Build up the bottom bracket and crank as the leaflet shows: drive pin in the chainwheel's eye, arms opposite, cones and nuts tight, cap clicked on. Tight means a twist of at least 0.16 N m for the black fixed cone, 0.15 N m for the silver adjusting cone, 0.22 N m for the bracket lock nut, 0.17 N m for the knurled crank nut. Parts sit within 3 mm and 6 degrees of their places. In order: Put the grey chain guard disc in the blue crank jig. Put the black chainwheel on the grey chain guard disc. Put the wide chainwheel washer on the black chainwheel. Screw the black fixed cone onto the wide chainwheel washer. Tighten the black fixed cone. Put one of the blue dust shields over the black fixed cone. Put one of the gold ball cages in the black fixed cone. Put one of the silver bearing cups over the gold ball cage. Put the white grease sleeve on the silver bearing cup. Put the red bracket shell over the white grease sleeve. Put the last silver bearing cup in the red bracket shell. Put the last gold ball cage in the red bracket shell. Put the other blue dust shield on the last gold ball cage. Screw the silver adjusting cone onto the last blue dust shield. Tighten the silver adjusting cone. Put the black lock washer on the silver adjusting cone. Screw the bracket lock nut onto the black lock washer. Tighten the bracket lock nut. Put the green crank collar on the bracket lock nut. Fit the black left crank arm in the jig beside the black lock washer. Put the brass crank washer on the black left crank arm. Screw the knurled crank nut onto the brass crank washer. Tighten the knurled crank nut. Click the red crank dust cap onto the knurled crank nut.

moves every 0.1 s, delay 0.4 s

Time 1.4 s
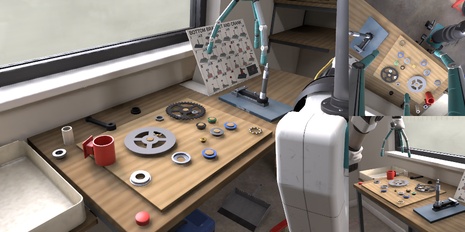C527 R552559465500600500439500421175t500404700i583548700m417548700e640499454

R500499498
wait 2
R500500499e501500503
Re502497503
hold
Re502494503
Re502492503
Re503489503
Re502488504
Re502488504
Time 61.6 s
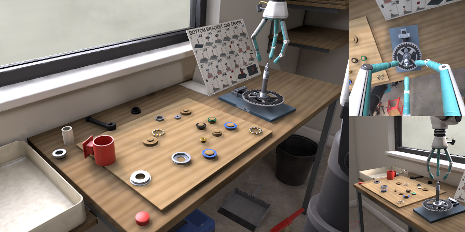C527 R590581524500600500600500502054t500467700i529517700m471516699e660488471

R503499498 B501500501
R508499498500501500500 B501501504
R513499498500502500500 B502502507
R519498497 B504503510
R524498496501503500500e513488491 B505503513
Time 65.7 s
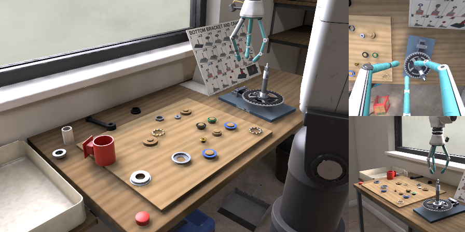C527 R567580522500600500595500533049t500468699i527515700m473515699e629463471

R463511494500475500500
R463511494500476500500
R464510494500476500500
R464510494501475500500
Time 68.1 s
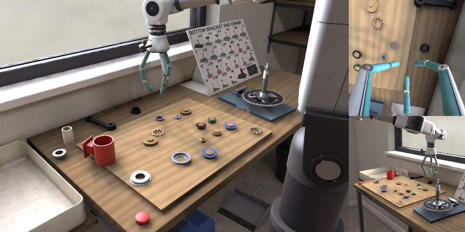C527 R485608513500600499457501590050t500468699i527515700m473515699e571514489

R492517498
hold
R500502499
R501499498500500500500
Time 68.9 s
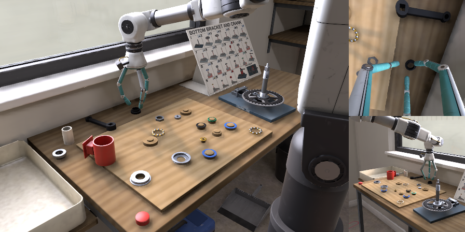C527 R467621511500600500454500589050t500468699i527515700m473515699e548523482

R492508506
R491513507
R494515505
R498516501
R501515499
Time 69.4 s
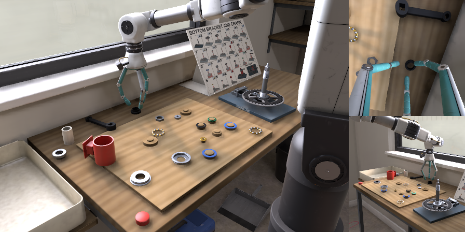C527 R467621511500600500454500589050t500468699i527515700m473515699e548524482

R501510498
hold
hold
hold
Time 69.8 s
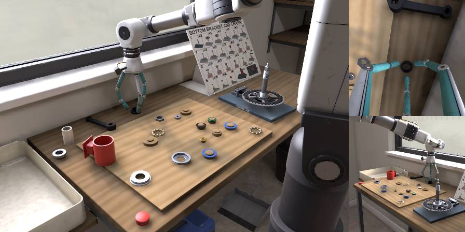C527 R464627513500600499454501589050t500468699i527515700m473515699e542526479

Rt500502500i497498500m502499500
Rt500505500i495497500m504498500
Rm504498500
Rt500504500i495497500m504498500
Rt500504500i495497500m504498500
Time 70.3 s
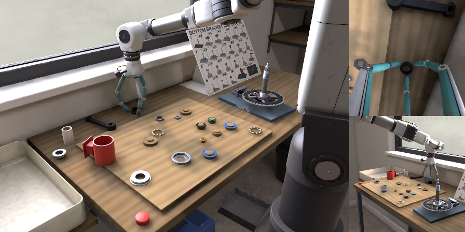C527 R464630513500600500454500589049t500468699i527515700m473515699e541527478

Rt500504500m504497500
Rt500504500i499500500m500499500
Rt500504499i494497498m505497498
Rt500509497i486492495m514492495
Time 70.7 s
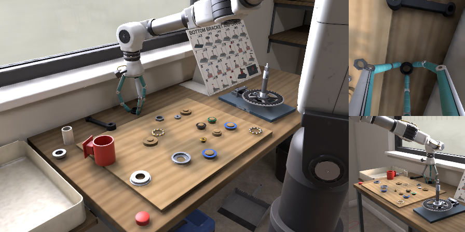C527 R464630513500600500454500589038t500474699i521512700m478513699e541527478

Rt500515495i479487492m521488492
Rt500516495i479487492m521488493
hold
hold
hold
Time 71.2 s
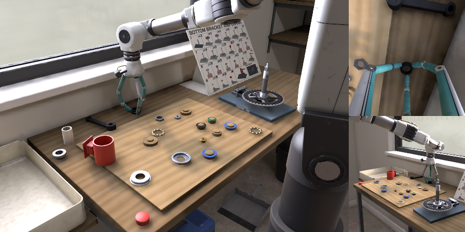C527 R464630513500600500454500589033t500477699i519511699m480512699e541527478

Rm519487493
hold
R500497498
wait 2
R501491499
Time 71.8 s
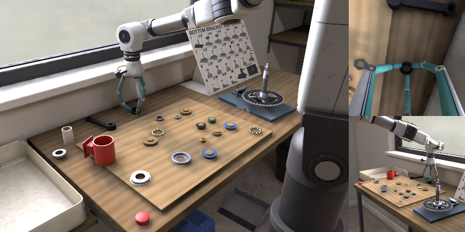C527 R464630513500600500454500589032t500477699i518511699m480512699e541527478

R502485498
R505479495
R509475491
R514471486
R519466485
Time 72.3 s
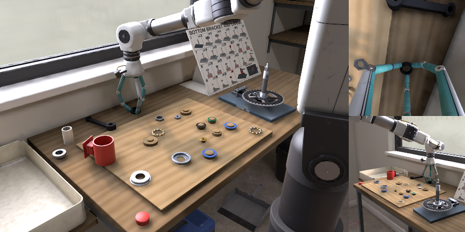C527 R464629513500600500454500589032t500477699i518511699m480512699e541527478

R529464491i481486492
R538464499
R549466508
R556467513
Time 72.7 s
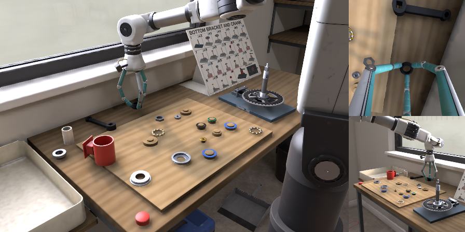C527 R466622511500600500454500589032t500477699i518511699m480512699e547524482

R561468513
R563468511
R564470507
R565471506499499500500
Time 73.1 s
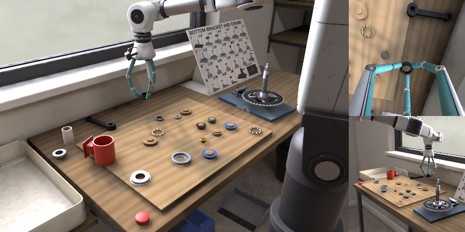C527 R475612510500600501454499589032t500477699i519511699m480512699e561518487

R566472505
R566472505
R566472505500499499500
R566473505500499499500
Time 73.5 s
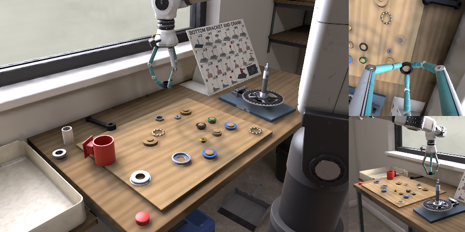C527 R497601514500600501454499589032t500477699i519511699m480512699e582508490

R565472505
R566472505
R566471505499499500500
R566472505
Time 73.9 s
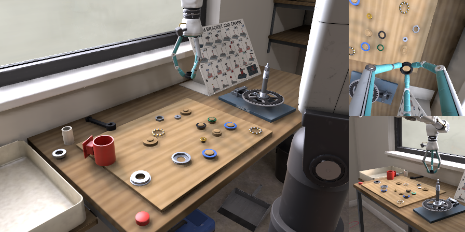C527 R516594516499600500453500588032t500477699i519511699m480512699e601495489

R566476505e538462473
R568482505e534468473
R569490505500499500500e532475473
R569496505e529480474
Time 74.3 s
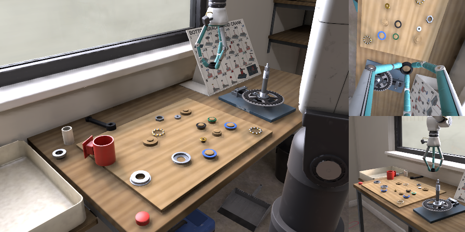C527 R541584518500600500452500588032t500477699i519511699m480512699e617479483

R563499505
R555500504e521494481
R546500503e525512483
R534500502500500499500e528529485
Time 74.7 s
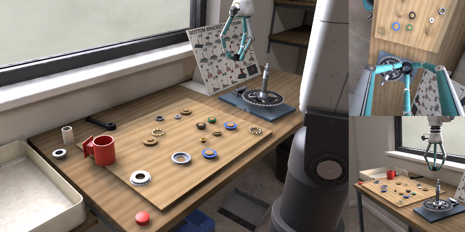C527 R563578520500600500452500587032t500477699i519511699m480512699e629466473

R525499501e530546486
R517500501e524547489
R509500500e514534494
Re505519499
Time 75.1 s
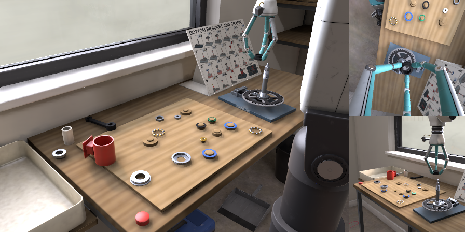C527 R582578522500600500451500587032t500477699i519511699m480512699e638462465

hold
hold
hold
R501505502i481486493m518486493e502526502
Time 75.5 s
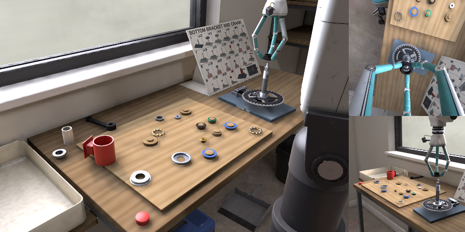C527 R589578522500600500451500587032t500477699i519511699m480512699e647475459

R500510504e503539502
R499511505e501538502
hold
hold
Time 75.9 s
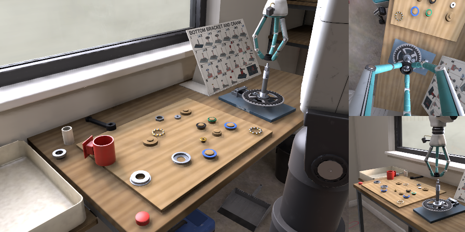C527 R590578522500600500451500587032t500477699i519511699m480512699e647477459

hold
R500498498
Ri482486493m519488493
hold
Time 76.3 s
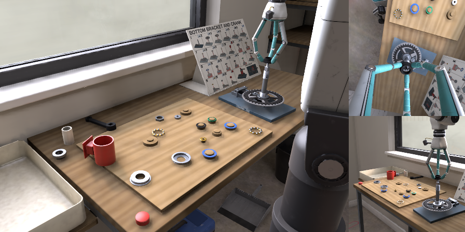C527 R590582524500600500451500587032t500477699i518511699m480511699e648487459

hold
R498499499
hold
hold
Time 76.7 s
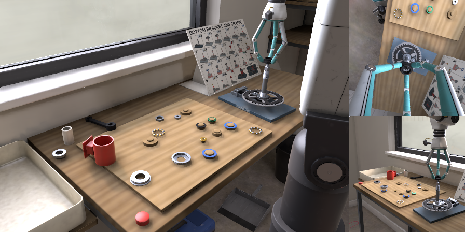C527 R590582524500600500451500587032t500477699i518511699m480511699e649487459

hold
hold
R499507499500501500500
R499516499500503500500
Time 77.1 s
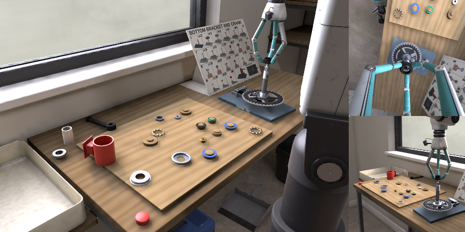C527 R590582524500600500451500587032t500477699i518510699m480511699e648487459

R500529499500507500500
R500538500500510500500
R501544500500513500500
R501545500501514500500
R501544499501513500500
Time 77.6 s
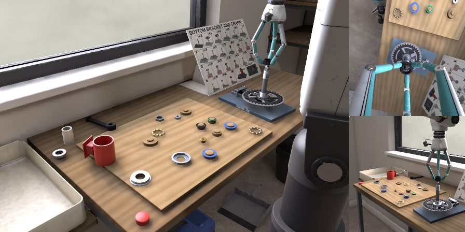C527 R589583524500600500452500587032t500477699i518510699m480511699e648487460

R500540499501511500500
R500533499500509500500
R500525499500507501500e492515506
R500515499500511501500e496514503
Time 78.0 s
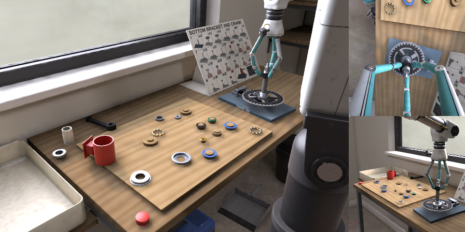C527 R590598524500600499464501593032t500477699i518510699m480511699e645489463

R500507499501517500500e498512501
R500503498501522500500e497505502
R499501498500524500500
R500500498500524500500
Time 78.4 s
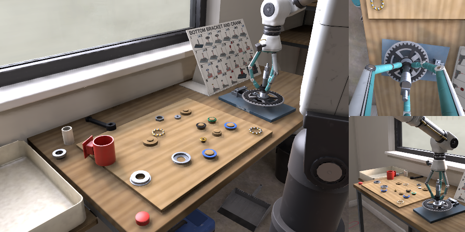C527 R590611524500600499475501597032t500477699i518510699m480511699e641491467

R500500499500525500500
R500500499500525500500
R499500499500525500500e496503504
R500501498500525500500m518487494
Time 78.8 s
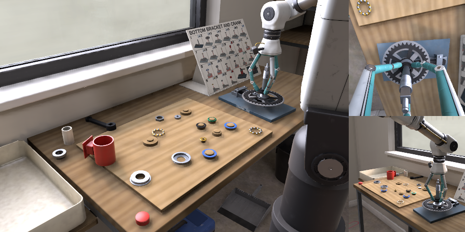C527 R590613524500600500496500600032t500477699i518510699m480511699e641494466

R500502498500525500500
R500502498500525500500
R500503498500524500500e494503505
R500503498500524500500
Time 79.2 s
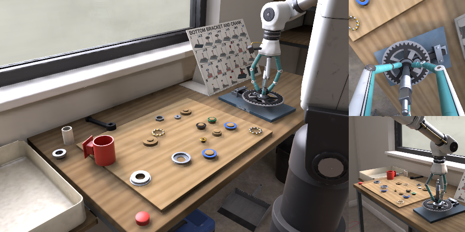C527 R590614525500600500524500597032t500477699i518510699m480511699e641493467

R500503498500523500500
R500502498500517500500
hold
hold
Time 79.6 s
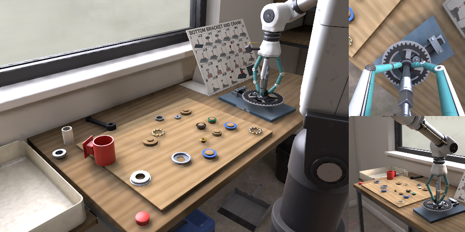C527 R590615524500600500551500586032t500477699i518510699m480511699e640493467

hold
hold
R499499498500507500500t500518494i480486492m519485492e499505500
R498498498500516500500t500519494i479485492m520484492
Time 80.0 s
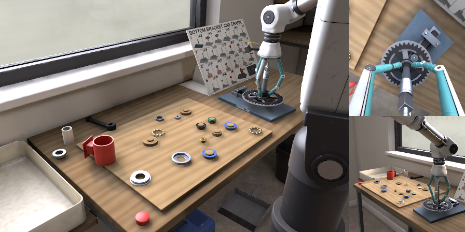C527 R590616524500600500568500574032t500477699i519510699m480512699e640493468

R498498498500534500500i478485491
R498498498500551500500m521483492e495500505
R498498498500564500500
R498498498500570500500e497501502
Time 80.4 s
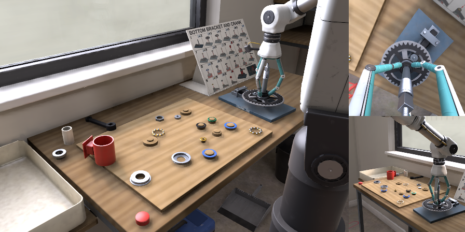C527 R590616524500600500571500570032t500477699i519510699m481512699e640493468

R498498498500572500500
R498498498500572500500e495501505
R498499498500572500500
R498498499500572500500e495501504
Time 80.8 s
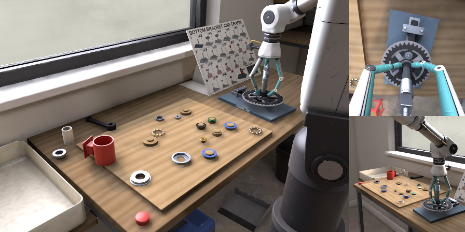C527 R590616524500600500598500521032t500477698i518511699m480512699e640493468

R498498499500572500500
R498498499500572500500e495500504
R498498499500572500500
R498498499500572500500e495500504
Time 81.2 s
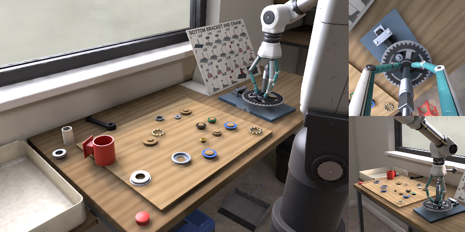C527 R591616524500600500582500443032t500477698i519510699m481512699e639492468

R498498500501572500500
R498498500501572500500e495500504
R498498500501572500500
R498498500500572500500
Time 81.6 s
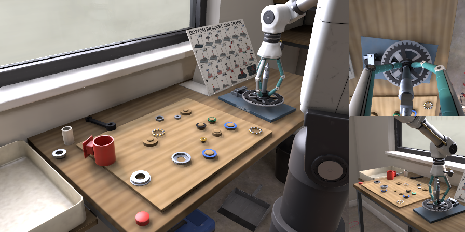C527 R590616524500600500515500401032t500477698i519510699m481512699e639491469

R499498500500572501500e494499505
R499498500500572500500
R499498500500572500500e497502503
R500498500500572500500m520483491
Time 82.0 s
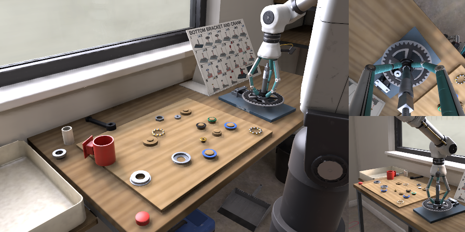C527 R590616524500600500438500422032t500477699i519510699m481512699e638489469

R500498500500572500500
R500498499500568500500e495499504
R500498499500549500500
R500498499500527500500
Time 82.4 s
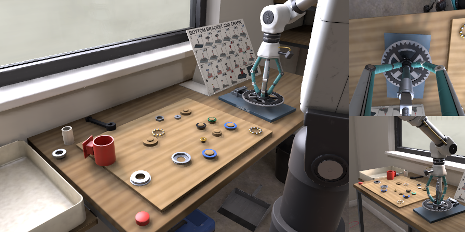C527 R590616524500600500400500492032t500477699i519510699m481511699e637488470

hold
hold
hold
Rm519482491
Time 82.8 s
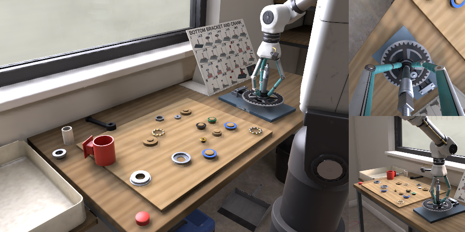C527 R590616524500600500418500557032t500477699i519510699m481511699e636487471

Rt500510497i488493496m510491496
R500499498500499500500t500499500i500500501m501500500
R500499498500494500500i501500500m499501500
R500499498500486500500t500499500i501501500m499501500
R500499498501471500500t500498500i501501499m498501500
R500499498501454500500t500497500i502500500m498501500e499505501
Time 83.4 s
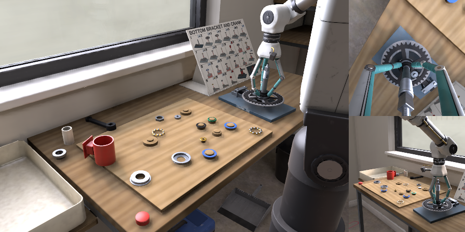C527 R590616524500600500421500561033t500476699i519510699m480511699e636487471

R500499498500441500500i503500500m498501500
R499498499500434500500t500500499e501508500
R499498499500431499500t500500501i503502500m498501500
R499498499501430500500t500499501i502502500m498501500e501508500
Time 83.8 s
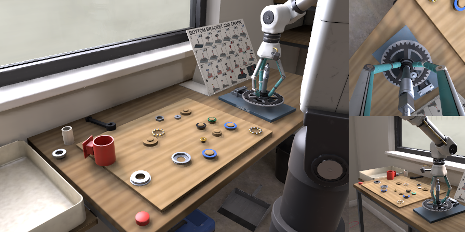C527 R590616524500600500410500544039t500473699i522513699m478513699e636487471

R500499498501429500500i501502500m498501500
R500499498500429500500e500506501
R500498498500429500500
R500498499500429499500
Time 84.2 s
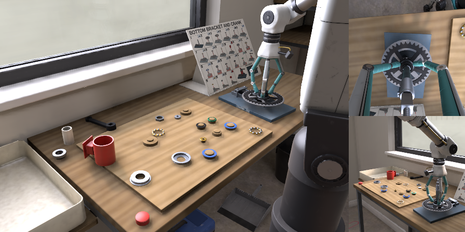C527 R590616524500600500404500472043t500472699i525513699m476514699e637488470

R499498499500430500500
R499498499501430500500
R499499498500430500500
R500499498501429500500
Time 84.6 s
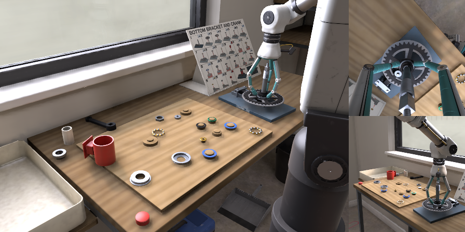C527 R590616524500600500454500411045t500471699i525514700m475515699e638489470

R500499498500429500500
R499498499500429500500
R499498499500430500500
R499498499500430500500
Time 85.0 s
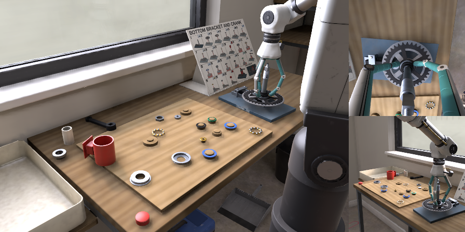C527 R590616524500600500532500405045t500471699i525514700m475515699e638489470

R500498498500430500500
R500498498500429500500
R500499498500429500500
R500499498500429500500
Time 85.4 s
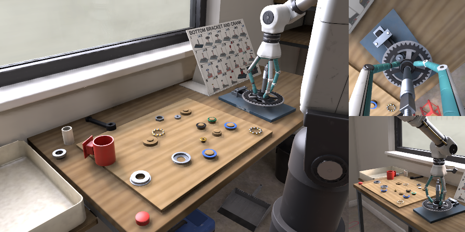C527 R590616524500600500590500457045t500471699i525514700m475515699e637488470

R499499498500429500500
R499499499500430500500
R499498499500430500500
R500498499500430500500
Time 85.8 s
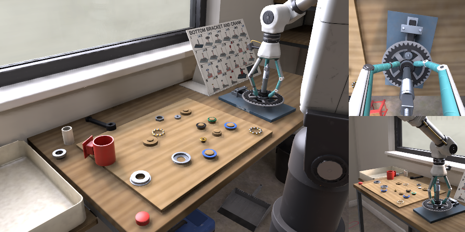C527 R590616524500600500593500536045t500471699i525514700m475515699e637488470

R500498498500429500500
R500499498500429500500
R500499498500441500500
R500499499500463500500
